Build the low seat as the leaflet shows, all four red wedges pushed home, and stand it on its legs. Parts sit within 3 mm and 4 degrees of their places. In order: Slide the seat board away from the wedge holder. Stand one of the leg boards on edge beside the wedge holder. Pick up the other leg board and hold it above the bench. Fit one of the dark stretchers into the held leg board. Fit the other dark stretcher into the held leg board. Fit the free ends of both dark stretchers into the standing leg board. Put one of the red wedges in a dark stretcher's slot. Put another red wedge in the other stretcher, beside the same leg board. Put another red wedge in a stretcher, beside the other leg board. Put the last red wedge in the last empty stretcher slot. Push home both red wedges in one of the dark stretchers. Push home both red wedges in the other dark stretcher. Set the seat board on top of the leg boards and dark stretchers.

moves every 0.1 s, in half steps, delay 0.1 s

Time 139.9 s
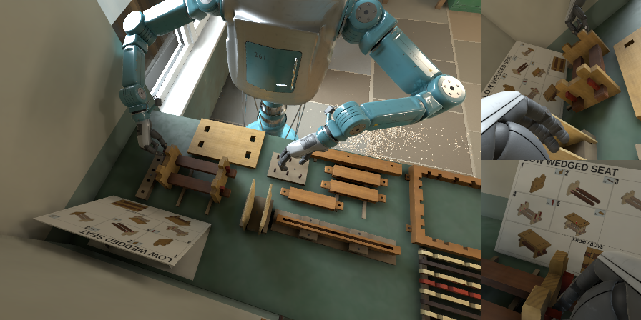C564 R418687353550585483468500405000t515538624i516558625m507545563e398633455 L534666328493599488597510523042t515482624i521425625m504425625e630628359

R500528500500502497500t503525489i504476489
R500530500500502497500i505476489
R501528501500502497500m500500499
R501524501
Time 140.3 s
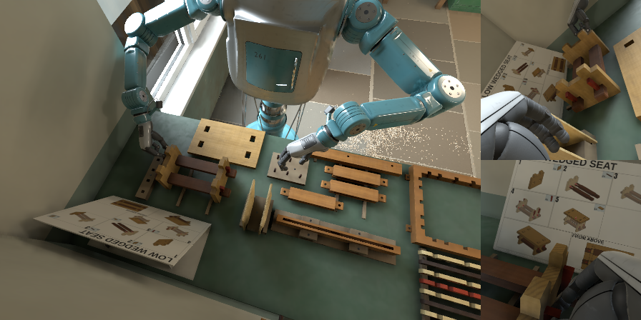C564 R418691353551584481467499406000t516538624i517557625m507545564e399635455 L534666328493599488597510523042t515482624i521425625m504425625e630628359

hold
R499510501500500500500
hold
hold
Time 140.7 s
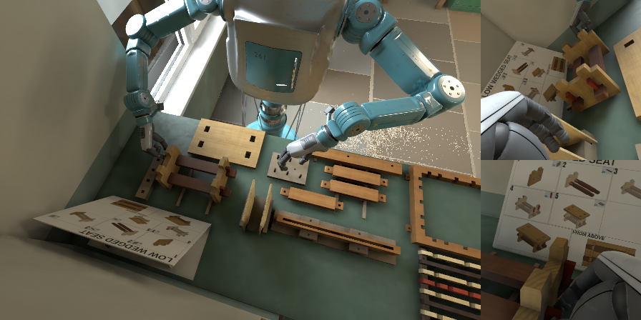C564 R418693353552583481466499406000t516538624i516557625m507545563e400636455 L534666328493599488597510523042t515482624i521425625m504425625e630628359

R500504500t502523490i504478490
R500500500t501517494i503484494
Rt501506498i501494498
Rt500499500i499500500
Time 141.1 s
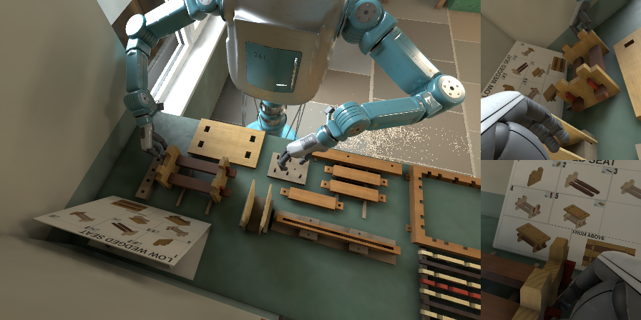C564 R418693353552583481466499406000t516538624i517557625m507545563e400636455 L534666328493599488597510523042t515482624i521425625m504425625e630628358

Rt500499500i499501500
Rt500498500i499502500
Rt500498500
Rt500494500i500505500m500500502
Rt500494500i500506500
Ri500504500m500499507
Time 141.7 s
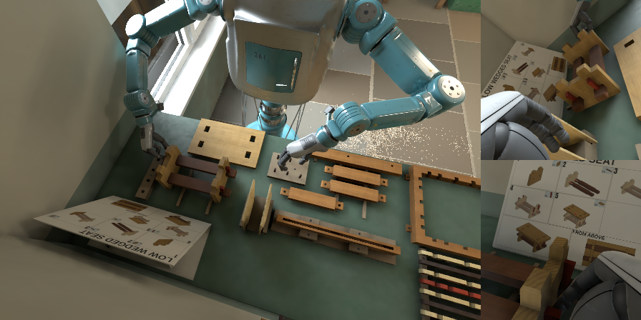C564 R418693353552583481466499406006t516532624i516561625m507545563e399636455 L534666328493599488597510523042t515482624i521425625m504425625e630628358

Rm499499504
Rm499499507
Rm499500505
Rm500500505
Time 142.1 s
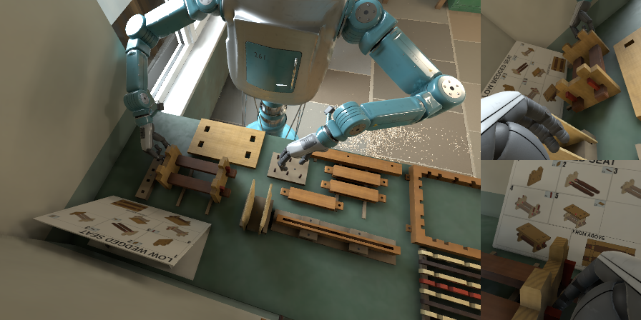C564 R418693353552583481466499406010t516529624i516564625m506543570e399636455 L534666328493599488597510523042t515482624i521425625m504425625e630628358

hold
Rm500500502
R497496500
R489472503e493480505
R479446505e488466511
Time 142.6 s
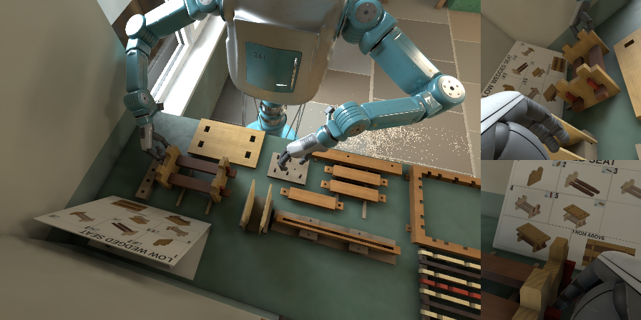C564 R418693353552583481466499406010t516529624i516564625m506543574e399636455 L534666328493599488597510523042t515482624i521425625m504425625e630628359

R478428507
R482426505
R489438503
R493458502
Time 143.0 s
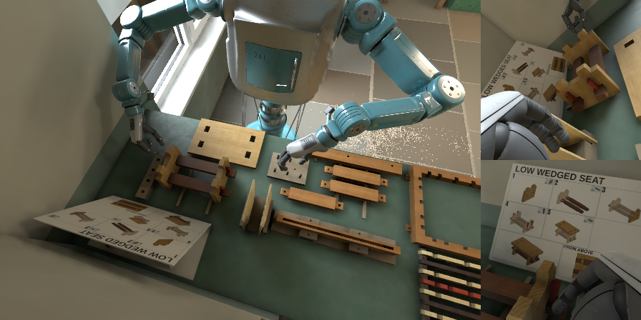C564 R414679354552583481466499406010t516529624i516564625m506543574e397629458 L534666328493599488597510523042t515482624i521425625m504425625e630629358

R497480500
hold
R500500500
hold
Li500499500
Lt516494500i500488500m500495502
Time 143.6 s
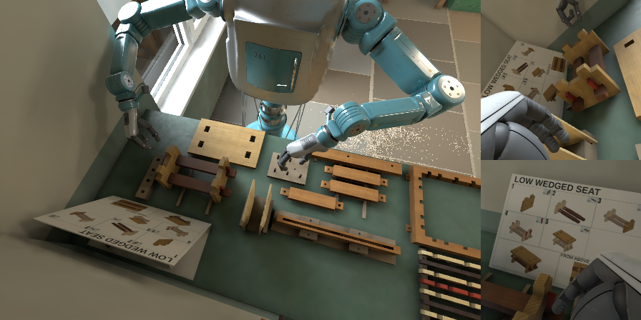C564 R413674354552583481466499406010t516529624i516564625m506543574e397627459 L534666328493599488597510523042t515482624i521425625m504425625e630628358

Lt541473493i502467496m500475503
Lt552451477i504445482m500451497
Lt537436461i504450476m501437482
Lt505437455i503469481m501452479
